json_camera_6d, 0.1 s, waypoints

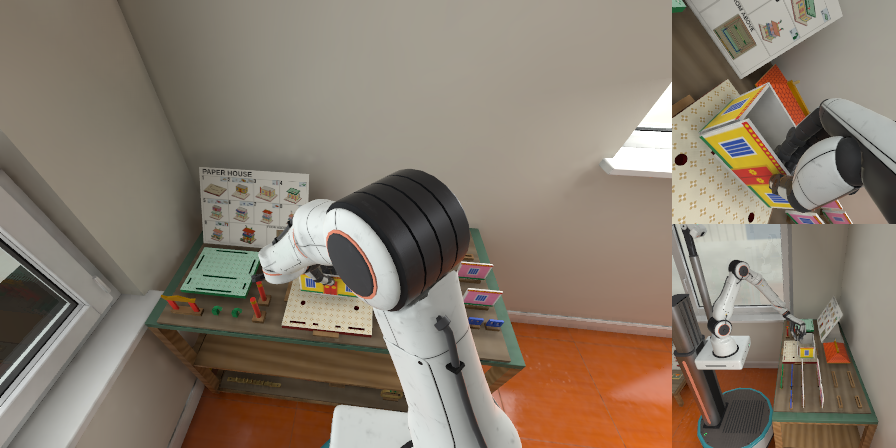R -16 162 882, 43 66 62, 9 -71 70, 1, tips 22 52 176, 33 74 178, 9 74 177, -14 60 80, -31 60 72. Base. Camera 1615, 0 -72 -70
{"arm": {"position": [-0.016, 0.162, 0.882], "rotation": [-0.900, 0.245, 0.360, 0.088, -0.707, 0.701], "gripper": 0.001, "thumb": [0.022, 0.052, 0.176], "index": [0.033, 0.074, 0.178], "middle": [0.009, 0.074, 0.177], "ring": [-0.014, 0.060, 0.080], "little": [-0.031, 0.060, 0.072]}, "base": [0.000, 0.000, 0.000]}

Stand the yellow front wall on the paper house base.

{"arm": {"position": [-0.016, 0.161, 0.890], "rotation": [-0.901, 0.249, 0.356, 0.073, -0.721, 0.689], "gripper": 0.000, "thumb": [0.023, 0.067, 0.170], "index": [0.032, 0.067, 0.175], "middle": [0.008, 0.068, 0.173], "ring": [-0.014, 0.060, 0.079], "little": [-0.031, 0.060, 0.072]}, "base": [0.000, -0.001, 0.001]}
